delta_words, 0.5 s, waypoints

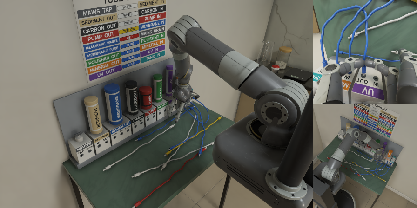R 162 776 1139, 7 98 17, -69 17 -71, 0, tips 0 -13 159, 30 101 174, 0 8 161, -30 94 176. Base. Camera 1715, 0 55 84, 100 0 0

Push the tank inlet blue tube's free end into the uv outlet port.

R left 6 down 6 away 6 tipaway 0t500518488i500500500m500474481r500500500 B500500500
